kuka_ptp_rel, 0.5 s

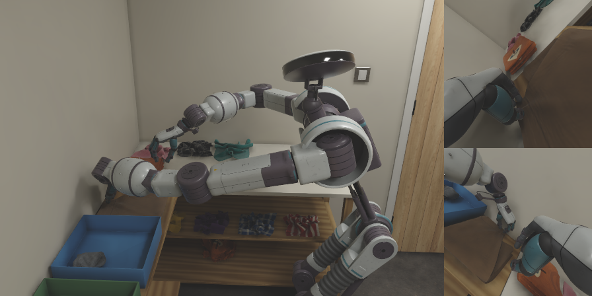R joints 103 63 -81 115 48 -53 50, 764 -232 999, 21 6 -98, 94 25 22, 30, tips 21 33 153, 30 83 154, 6 83 155. L joints 100 4 -75 34 104 -52 -77, 985 -99 856, 30 -6 -95, -5 100 -8, 15, tips 21 -41 153, 30 -79 154, 6 -75 154. Torso joints 447. Base. Camera 319 1459 1815, 9 -91 -41, -100 -10 0

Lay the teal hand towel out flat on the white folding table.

R: GRIP(30.2)
L: PTP_REL {A1 1.19, A2 4.62, A3 -2.47, A4 10.16, A5 -4.19, A6 2.45, A7 12.59}
L: GRIP(27.4)
L: SET_thumb({thumb_x -0.1, thumb_y 6.6, thumb_z -0.1})
L: SET_index({index_x 0.0, index_y -3.1, index_z 0.0})
L: SET_middle({middle_x 0.0, middle_y -6.3, middle_z 0.5})
